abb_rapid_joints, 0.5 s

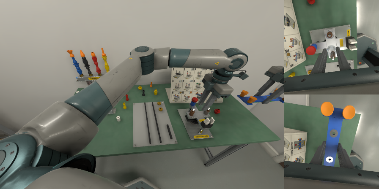R joints 95 36 -84 54 88 -100 -101, 767 -389 197, 0 0 -100, -86 -50 0, 37. L joints 96 1 -87 79 -85 94 18, 603 -109 170, -1 1 -100, -86 -51 1, 31. Torso joints 700. Base. Head 26 42. Camera 133 33 582, 66 33 -67, 44 -90 0
T_ROB_R: MoveAbsJ [95.3,35.6,-83.7,54.4,87.8,-99.7,-101.4], vmax, fine, tool0;
T_ROB_R: g_MoveTo 37.5;
T_ROB_L: MoveAbsJ [95.5,0.9,-87.4,78.5,-84.9,94.0,18.4], vmax, fine, tool0;
T_ROB_L: g_MoveTo 30.9;
Set_torso [699.9];
Set_base [0.0,0.0,0.0];
Set_head [25.9,42.0];

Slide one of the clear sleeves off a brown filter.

T_ROB_R: MoveAbsJ [95.3,35.7,-83.6,54.5,87.9,-99.8,-101.3], vmax, fine, tool0;
T_ROB_R: g_MoveTo 25.5;
T_ROB_L: MoveAbsJ [91.4,0.7,-90.1,79.0,-88.7,90.1,18.8], vmax, fine, tool0;
T_ROB_L: g_MoveTo 25.1;
Set_base [0.0,-0.1,0.0];
